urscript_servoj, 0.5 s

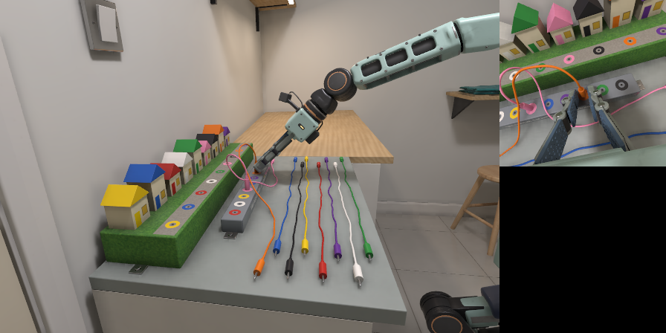R joints 11 17 -1 94 22 26 -28, 697 -101 60, 71 0 -70, -1 -100 -1, 21. Torso joints 43. Base. Camera 559 659 303, 21 -93 -31, -98 -21 -5
servoj([0.1939, 0.3049, -0.0258, 1.6350, 0.3828, 0.4531, -0.4837])
rq_move(217)
set_torso([0.043])
set_base([0.000, 0.000, 0.0000])

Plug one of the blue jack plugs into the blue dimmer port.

servoj([0.1601, 0.1903, -0.0848, 1.6246, 0.3090, 0.6380, -0.3163])
